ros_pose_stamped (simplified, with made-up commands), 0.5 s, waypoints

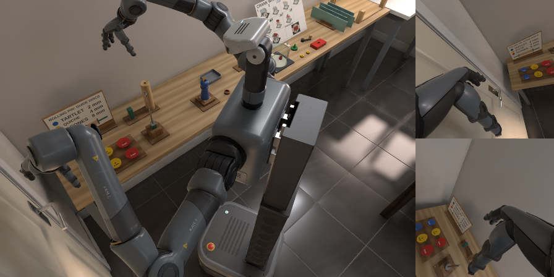R 603 -82 1335, 0 0 -100, 100 0 0, 96, tips 17 -13 122, 29 106 123, 6 107 125, -18 107 121. L 432 429 1322, 0 0 -100, -100 0 0, 96, tips 17 13 122, 29 -106 123, 6 -107 125, -18 -107 121. Base. Camera -103 616 1974, 28 -55 -78, -90 -43 -2
right_pose: {position: {x: 0.6031, y: -0.0820, z: 1.3352}, orientation: {x: -0.707, y: -0.707, z: 0.001, w: 0.001}}
right_gripper: {position: 0.0960}
right_thumb: {thumb_x: 0.0168, thumb_y: -0.0127, thumb_z: 0.1219}
right_index: {index_x: 0.0291, index_y: 0.1060, index_z: 0.1235}
right_middle: {middle_x: 0.0056, middle_y: 0.1070, middle_z: 0.1246}
right_ring: {ring_x: -0.0180, ring_y: 0.1068, ring_z: 0.1211}
left_pose: {position: {x: 0.4317, y: 0.4291, z: 1.3225}, orientation: {x: 0.707, y: -0.707, z: -0.001, w: 0.002}}
left_gripper: {position: 0.0960}
left_thumb: {thumb_x: 0.0169, thumb_y: 0.0127, thumb_z: 0.1219}
left_index: {index_x: 0.0291, index_y: -0.1060, index_z: 0.1235}
left_middle: {middle_x: 0.0056, middle_y: -0.1069, middle_z: 0.1246}
left_ring: {ring_x: -0.0180, ring_y: -0.1070, ring_z: 0.1210}
base: {forward: 0.0000, left: 0.0000, turn_left: 0.000}

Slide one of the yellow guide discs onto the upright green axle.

right_pose: {position: {x: 0.6007, y: -0.0811, z: 1.3369}, orientation: {x: -0.707, y: -0.707, z: 0.000, w: 0.000}}
left_pose: {position: {x: 0.4283, y: 0.4295, z: 1.3237}, orientation: {x: 0.707, y: -0.707, z: 0.000, w: 0.000}}
base: {forward: 0.0622, left: -0.0040, turn_left: -0.126}
